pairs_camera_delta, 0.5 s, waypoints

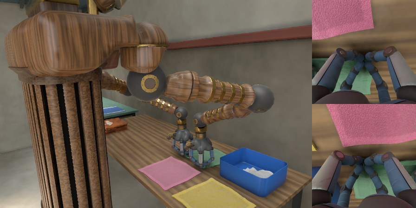R 274 363 1241, 8 97 24, 27 -25 93, 13, tips 0 -19 172, 15 0 169, 1 14 169, -14 0 169. L 187 332 1397, 9 97 24, -96 1 29, 12, tips 0 19 171, 13 0 169, 0 -13 169, -14 0 169. Base. Camera 649, -4 -98 -22

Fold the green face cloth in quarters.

R: position x=+2 y=-3 z=+6 rotation rx=+0.8 ry=+0.2 rz=-1.0 grip=-13 thumb thumb_x=+0 thumb_y=+8 thumb_z=-2 index index_x=-11 index_y=+0 index_z=-3 middle middle_x=+0 middle_y=-11 middle_z=-4 ring ring_x=+11 ring_y=+1 ring_z=-4 | L: position x=+6 y=-1 z=-3 rotation rx=+0.3 ry=+0.1 rz=-0.7 grip=-12 thumb thumb_x=+0 thumb_y=-8 thumb_z=-2 index index_x=-10 index_y=+0 index_z=-3 middle middle_x=+0 middle_y=+10 middle_z=-3 ring ring_x=+10 ring_y=+0 ring_z=-3 | base forward=+0 left=+0 turn_left=+0.0
